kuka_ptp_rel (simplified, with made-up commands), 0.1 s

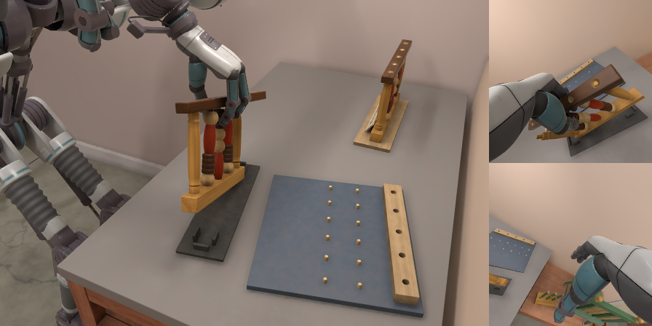R joints 130 64 -50 105 -98 107 -145, 644 -392 512, 0 0 -100, 100 0 0, 119, tips 21 -14 152, 30 130 154, 6 130 155. L joints 137 29 -94 125 69 -97 108, 611 -26 221, -1 0 -100, -97 -22 1, 17, tips 23 -38 155, 34 -73 154, 9 -76 155. Torso joints 376. Base. Camera 1012 -674 627, -38 73 -57, 89 46 0

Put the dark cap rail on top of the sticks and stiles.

R: PTP_REL {A1 0.13, A2 -0.07, A3 0.03, A4 -0.10, A5 -0.01, A6 0.09, A7 -0.04}
L: PTP_REL {A1 0.06, A2 -0.55, A3 -0.12, A4 -0.51, A5 -0.01, A6 0.10, A7 0.08}
L: GRIP(2.0)
SET_torso({t1 -1.0})
